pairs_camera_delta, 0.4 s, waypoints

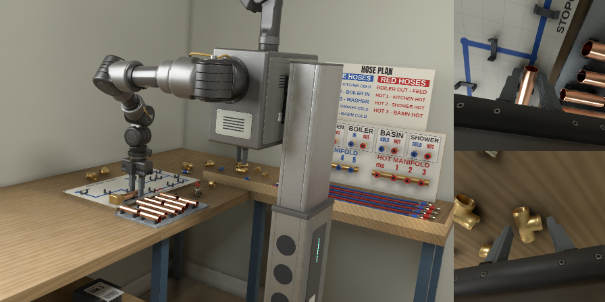R 71 48 2326, -6 98 21, -40 -21 89, 56. L -329 149 1730, -7 98 21, 85 16 -50, 30. Base. Camera 542, 7 -98 -20

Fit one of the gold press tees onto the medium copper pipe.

R: position x=-1 y=+20 z=+4 rotation rx=+0.1 ry=+0.0 rz=+0.0 | L: position x=+4 y=-31 z=-13 rotation rx=+0.1 ry=-2.2 rz=-0.4 | base forward=+0 left=+0 turn_left=+0.0
